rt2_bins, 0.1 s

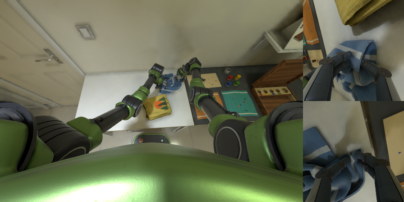R 683 -275 799, 0 -3 -100, -19 -98 3, 14, tips 0 -16 145, 12 14 147, -12 15 147. L 585 -118 821, -12 -57 -82, 17 80 -58, 11, tips 0 16 145, 12 -12 147, -12 -13 147. Base. Head 0 66. Camera 93 -1 1625, 40 0 -91, 0 -100 0

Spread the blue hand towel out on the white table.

0 128 129 128 128 128 128 245 128 129 128 128 127 128 128 127 128 128 129 128 128 128 128 249 128 127 128 128 129 128 128 129 128 128 128 128 128 128
